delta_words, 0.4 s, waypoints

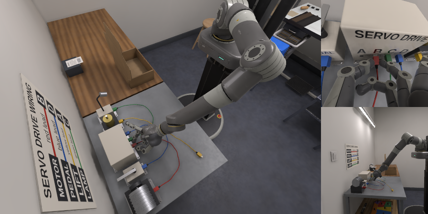R -119 816 274, -71 68 -16, -38 -19 91, 11, tips 0 -12 174, 30 125 157, 0 23 178, -30 -25 119. Camera 1669, 1 84 54, 100 -1 0

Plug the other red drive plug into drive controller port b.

R right 0 tipaway 0 open 16t500484499i500502497m500500500r500500500
